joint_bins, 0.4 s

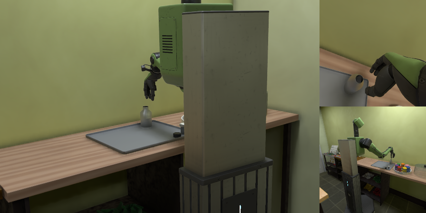R joints 48 6 63 -74 7, 721 -229 153, 0 0 -100, 98 -18 0, 42, tips 15 18 125, 24 75 126, 6 75 125, -10 40 66. Torso joints 796. Base. Camera -904 696 496, 84 -50 -21, -52 -85 -3

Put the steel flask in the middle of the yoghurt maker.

133 122 117 134 121 111 128 128 128 128 128 128 128 128 128 128 128 128 128 128 128 128
